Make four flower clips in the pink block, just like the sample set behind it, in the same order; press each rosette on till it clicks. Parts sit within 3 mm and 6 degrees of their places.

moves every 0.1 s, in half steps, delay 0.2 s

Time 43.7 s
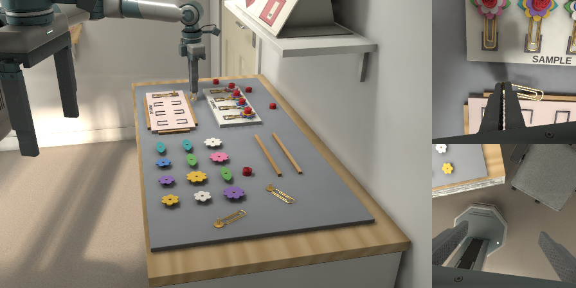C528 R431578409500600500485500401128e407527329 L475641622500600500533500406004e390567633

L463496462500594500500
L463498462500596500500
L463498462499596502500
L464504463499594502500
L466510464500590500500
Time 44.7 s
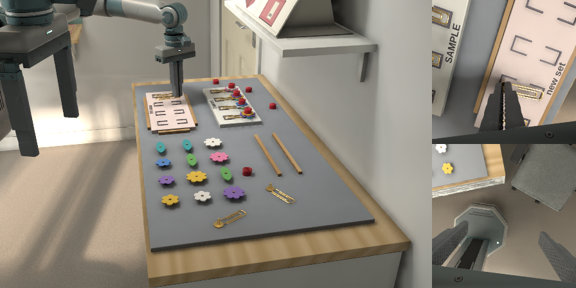C528 R431578409500600500485500401128e407527329 L462641608500600500420500440004e382565635

hold
hold
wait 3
L498500499
L498504499
L498508499
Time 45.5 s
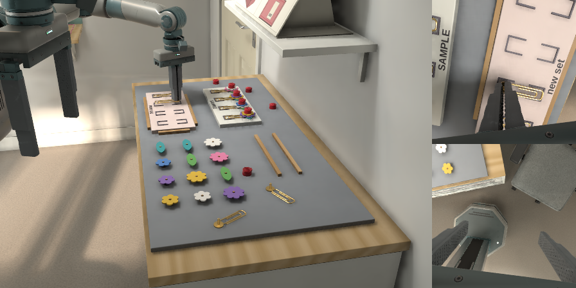C528 R431578409500600500485500401128e407527329 L462643608500600500416500445004e381565635

L498508499
L498506499
L498504499
hold
hold
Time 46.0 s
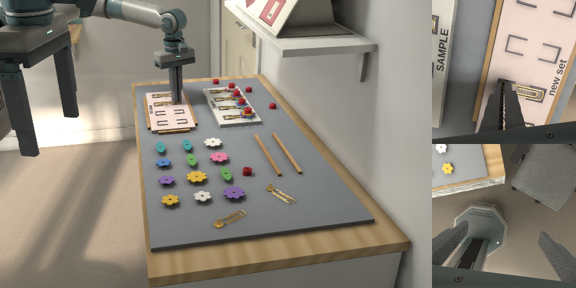C528 R431578409500600500485500401128e407527329 L462645608500600500416500445004e382565635

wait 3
L496498498
L496500498
hold
hold
L496500498500500500510
hold
hold
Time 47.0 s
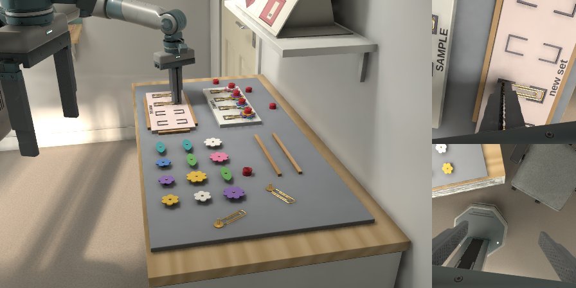C528 R431578409500600500485500401128e407527329 L462645608500600500416500445004e382565635

hold
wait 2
L499472497
L500450491500502500500
L508436460500510500500
L517440422500520500500
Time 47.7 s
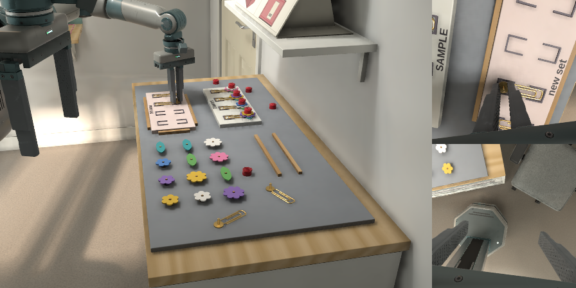C528 R431578409500600500485500401128e407527329 L462644608500600500416500445014e382565635

L526458390500528500500
L530478372500532500500
L531490366500534500500
L530496364500536500521
L533496363500536500500
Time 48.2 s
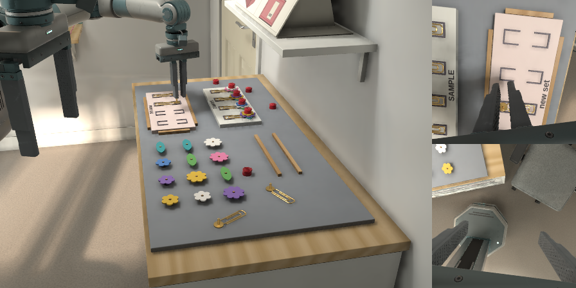C528 R431578409500600500485500401128e407527329 L466635589500600500409500460014e391567633

L531498362500536500500e615516453
L531498362498534499500
L531498362500534500500
L533498363499534502500
L533498363499536502500
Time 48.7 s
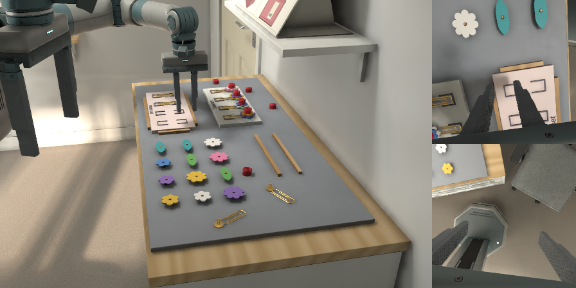C528 R431578409500600500485500401128e407527329 L474635561500600500401500484035e414571625

L532496364498536499500
L530496364498536499500
L531498362498536499500
L533498363498536499500e597506394
L532498364500534500500
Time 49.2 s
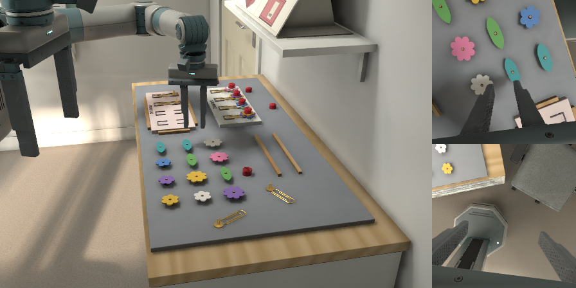C528 R431578409500600500485500401128e407527329 L481635532499600500401499511035e438575608

L532498364501534498500
L530498364499536497500
L532498364499536497500
L532498364498536499500
L532498364498536499500
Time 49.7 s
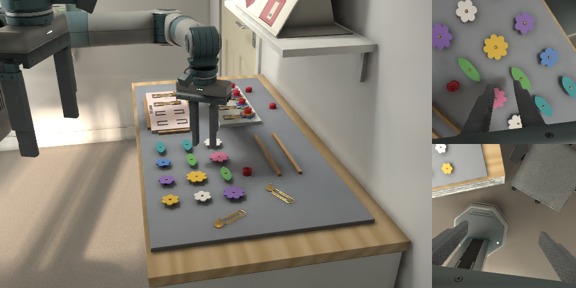C528 R431578409500600500485500401128e407527329 L489635503500600500407499536035e458576585

L532498364498534499500e548494372
L532498364498534499500
L532498364499534497500
L531500366499536497500
L531512371499534497500
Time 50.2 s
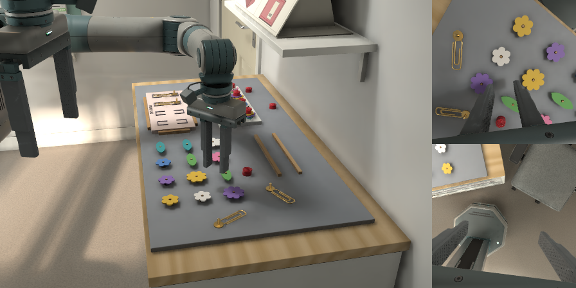C528 R431578409500600500485500401128e407527329 L496635474499600500419499559035e470576558

L528524381498532499500
L521540410498524499500
L513546444499516497500
L508536475
hold
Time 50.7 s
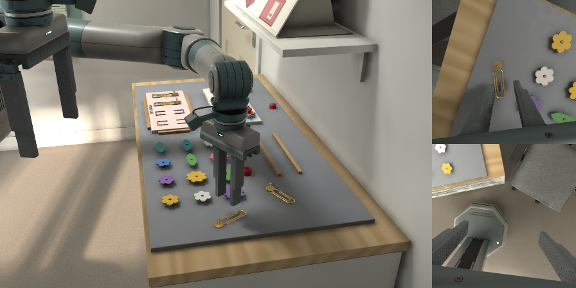C528 R431578408500600500485500401128e407527329 L502639449499600500434499575035e474577531

L498506499
hold
hold
hold
hold
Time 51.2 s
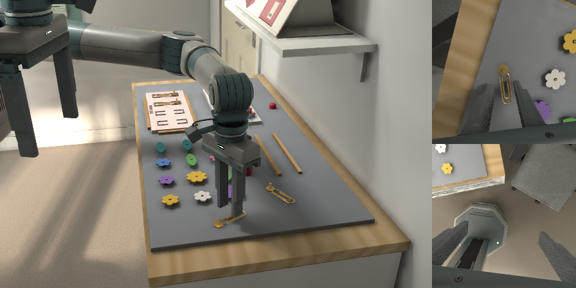C528 R431578408500600500485500401128e407527329 L503643447500600500436500577035e473579527

L498498504
L499496506
hold
L499496506
L498498504
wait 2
